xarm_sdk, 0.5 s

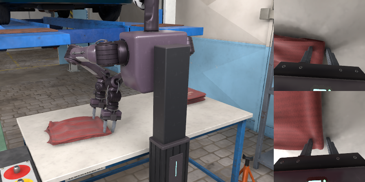R 268 145 17, 2 19 -98, -8 -98 -19, 40. L 483 125 18, 1 19 -98, -9 -98 -19, 40. Base. Camera -975 697 681, 82 -49 -30, -51 -86 0
right.set_servo_cartesian([268.0, 145.3, 17.5, -169.0, -0.2, -5.0])
right.set_gripper_position(308)
left.set_servo_cartesian([483.1, 125.4, 17.5, -169.1, 0.1, -5.1])
left.set_gripper_position(310)
base.move(0.0, 0.0, 0.0)

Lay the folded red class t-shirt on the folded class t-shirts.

right.set_servo_cartesian([268.9, 151.4, 15.9, -165.1, -0.1, -4.9])
right.set_gripper_position(196)
left.set_servo_cartesian([483.7, 132.3, 15.5, -165.1, 0.1, -5.0])
left.set_gripper_position(194)
base.move(0.0, 0.2, 0.0)
